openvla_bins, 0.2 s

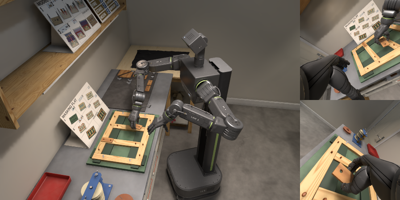R -97 177 1659, 4 79 61, -43 56 -71, 33, tips 13 15 104, 20 61 105, 5 61 105, -9 35 47, -18 35 43. L 48 174 1365, 3 80 60, 100 -1 -4, 81, tips 13 10 103, 18 -89 104, 3 -90 105, -11 -90 102, -24 -88 86. Base. Camera 1243, -3 -80 -60

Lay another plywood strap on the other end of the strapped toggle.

135 150 99 128 111 117 58 128 128 128 128 128 128 128 128 128 128 128 128 128 128 128 128 128 128 128 128 128 255 128 128 128 128 128 128 128 128 128 128 128 128 128 128 128 128 128 128
